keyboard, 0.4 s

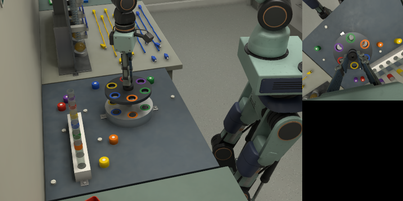R -85 692 1076, 0 100 1, -13 1 -99, 32. Camera 853, 0 59 80, 100 1 0

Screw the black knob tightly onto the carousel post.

> f2 x32
